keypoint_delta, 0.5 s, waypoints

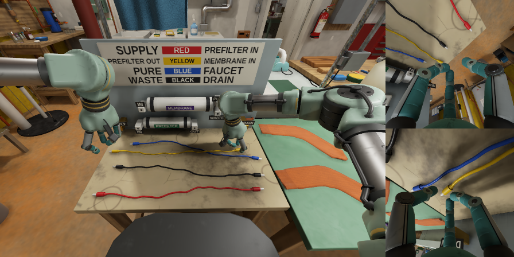R 197 489 444, 30 95 7, -35 4 93, 19, tips 0 -36 147, 7 5 147, -7 5 147. L -284 347 327, -27 96 6, -29 -3 -96, 19, tips 0 36 147, 8 -4 147, -8 -4 147. Base. Head 0 41. Camera 527, 0 66 75, 100 0 0

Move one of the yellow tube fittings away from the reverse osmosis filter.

R498528504493502507493501497t500500499i500500500m500500500 L500500500502500505499500496t500500500i499500500m501500500 B500500500 E500500
